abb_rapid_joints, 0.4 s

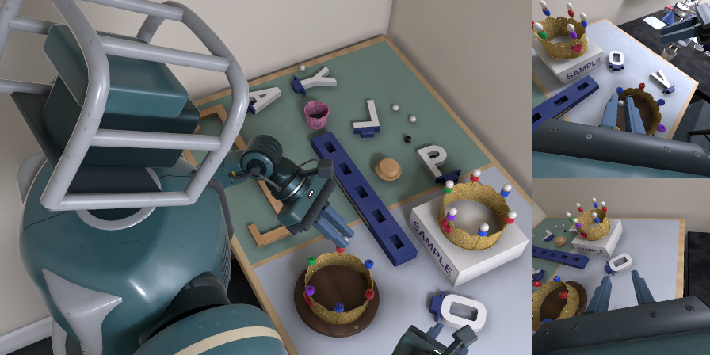R joints -5 54 -14 131 -143 48 16, 438 -218 143, 71 37 -59, 46 -89 0, 36. L joints -2 11 -22 131 -148 76 -22, 382 26 134, 46 -64 -62, -81 -58 -1, 13. Torso joints 441. Base. Camera -2 -488 1145, 25 55 -80, 90 -43 -1
T_ROB_R: MoveAbsJ [-5.3,53.5,-13.7,130.7,-142.9,47.9,16.5], vmax, fine, tool0;
T_ROB_R: g_MoveTo 36.0;
T_ROB_L: MoveAbsJ [-1.9,11.4,-22.1,130.8,-148.3,75.6,-21.6], vmax, fine, tool0;
T_ROB_L: g_MoveTo 13.2;
Set_torso [441.2];
Set_base [0.0,0.0,0.0];

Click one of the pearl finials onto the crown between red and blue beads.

T_ROB_R: MoveAbsJ [-5.4,53.5,-13.8,130.6,-143.1,47.7,16.4], vmax, fine, tool0;
T_ROB_L: MoveAbsJ [6.7,4.8,-32.0,121.7,-148.1,77.3,-24.6], vmax, fine, tool0;
T_ROB_L: g_MoveTo 0.4;
